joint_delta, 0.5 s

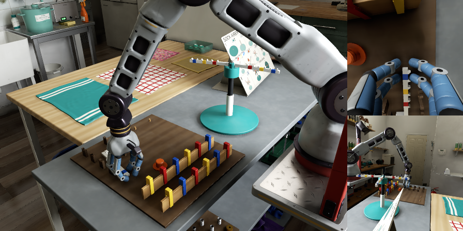R joints -32 49 101 0 30 -51, 702 303 883, -1 0 -100, 11 99 0, 15, tips 18 -15 147, 18 15 147, -18 17 147, -18 -17 147. Torso joints 511. Base. Camera 77 735 1499, 60 -63 -49, -74 -67 -4

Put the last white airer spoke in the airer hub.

R500501500500499493485t500530484i500461476m500459476r500541475 B500500500
